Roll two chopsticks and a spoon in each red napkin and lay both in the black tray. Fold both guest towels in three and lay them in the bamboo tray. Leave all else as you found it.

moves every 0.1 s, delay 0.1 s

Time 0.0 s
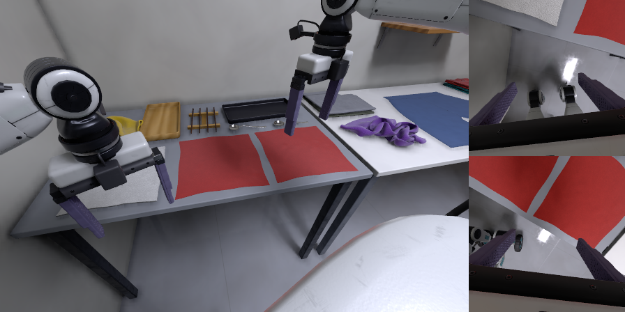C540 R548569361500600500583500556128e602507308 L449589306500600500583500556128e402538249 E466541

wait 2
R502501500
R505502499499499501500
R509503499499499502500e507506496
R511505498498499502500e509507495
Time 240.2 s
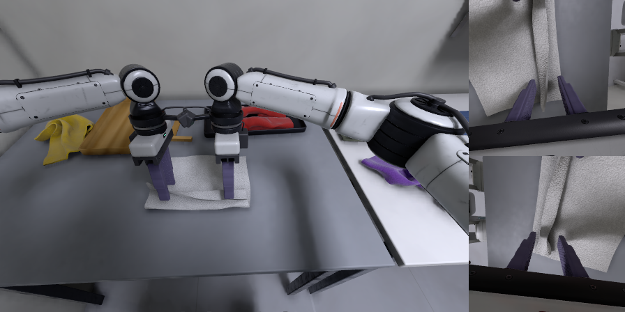C548 R496609317501598481496519598046e565545301 L456609315500598481503481402046e393537287 E500548

R501507499514500500500 L501507498514500500500
R500507502511500500500 L500507502511500500500
R499506505508500501500 L500506505508500500500
R499505510504500500500 L500504510504500500500
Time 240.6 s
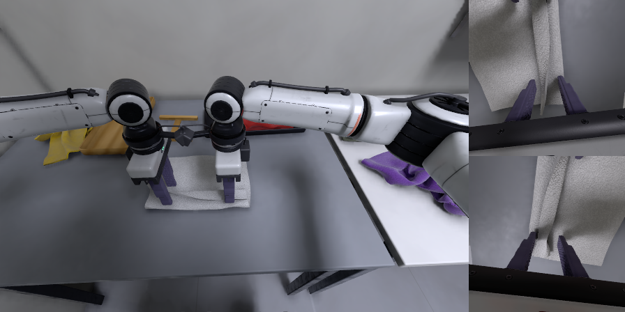C548 R496612317500600499496501600046e569545301 L456612316500600499503499400046e389537284 E500548

R500502513501500500500 L500503513e503496503
R500501515 L499501515501500500500e505496504
R500501515 L499500515
R499500515 L499500515500500500500
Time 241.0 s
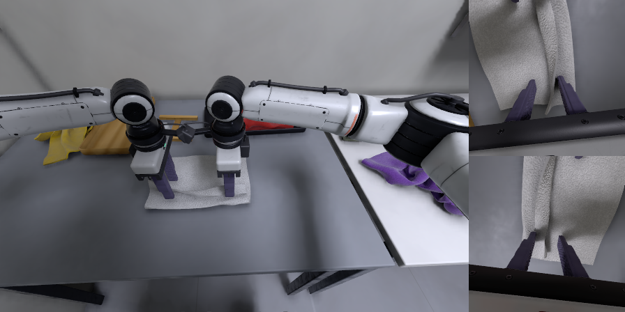C548 R496612323500600499497501600046e567545301 L456612322500600500503500400046e391536286 E500548

R499499515501500500500 L500500515
R499500515 L500500515
R499500515 L499499515
R499499515 L499499515
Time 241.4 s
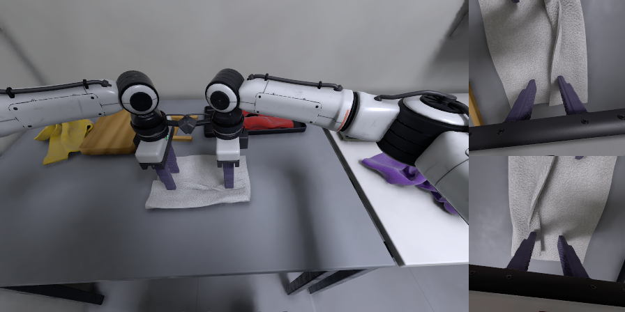C548 R495612330500600500496500600046e565545302 L456612329500600500503500400046e394537288 E500548

R500499515 L500499515
R500498515 L500498515
R499497515 L499497515
R499495514 L499495514
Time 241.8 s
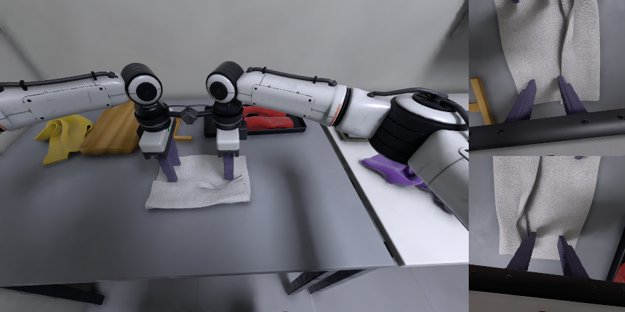C548 R495611336500600500496500600046e563544302 L456611335500600500503500400046e396537289 E500548

R499494513 L500494513
R500493512 L500493512
R500494511 L499494511
R500496508 L500496507
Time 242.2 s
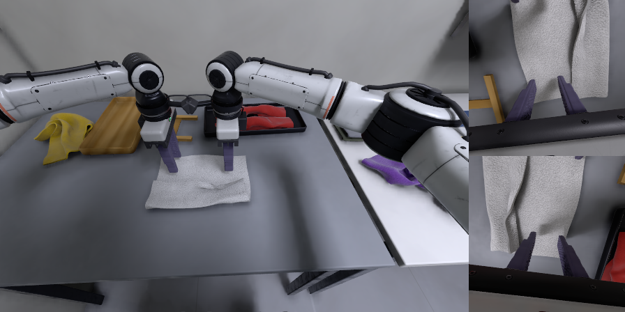C548 R495608342500600500497500600046e558542302 L455608341500600500503500400046e399536291 E500548

R500498504 L500498504
R500499502
L500500501
hold
hold
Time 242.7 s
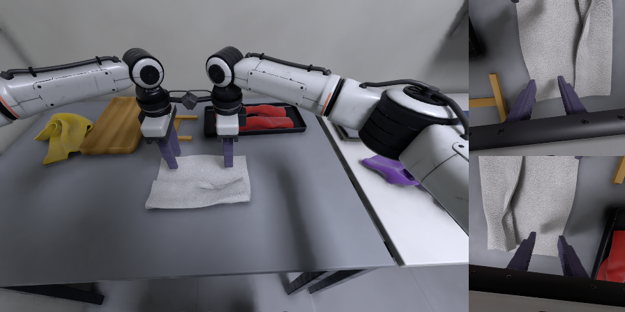C548 R495608343500600500497500600046e558542302 L456608342500600500503500400046e400536292 E500548

R500499498
R499497495
R498493491
R497491487e503493501
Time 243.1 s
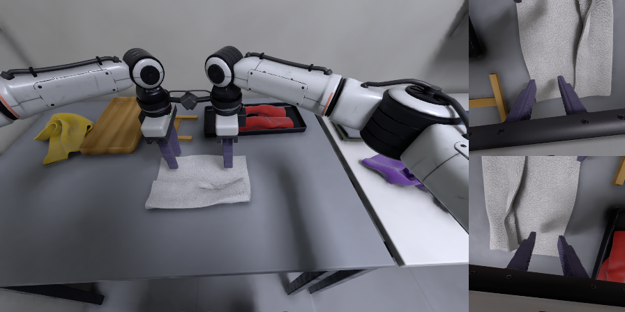C548 R495607342500600500497500600046e558542302 L456608342500600500503500400046e400536292 E500548

R496491482
R496492478
R498495476
R499498475
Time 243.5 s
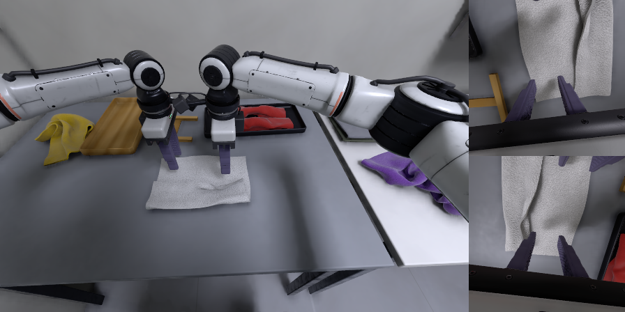C548 R493604332500600501497499600046e562540302 L456609342500600500503500400046e400536292 E500548

R499501475
R499502477
R499504481
R499508486
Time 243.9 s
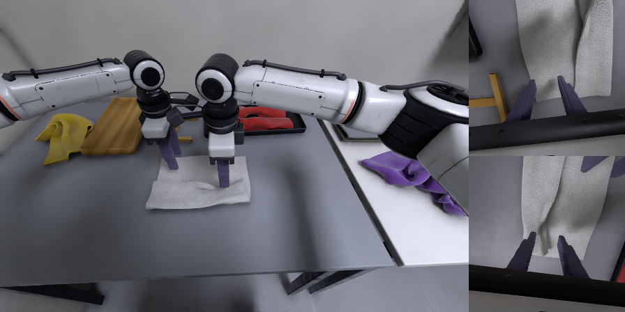C548 R493604322500600501497499600046e565542302 L456609342500600500503500400046e400536292 E500548

R500511493
R500511499
R500507505
R500505509
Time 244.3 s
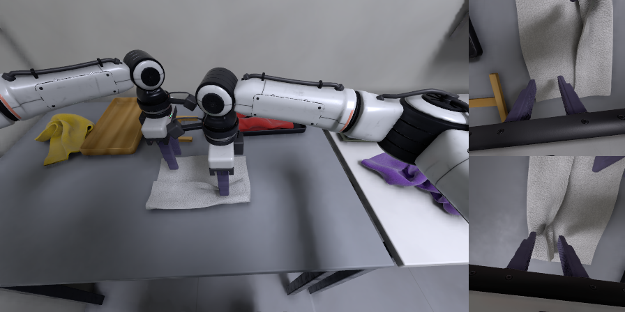C548 R493608321500600500497500600046e565544302 L456609342500600500503500400046e400536292 E500548

R499503512
R499502513e495496501
R499502512
R500502511
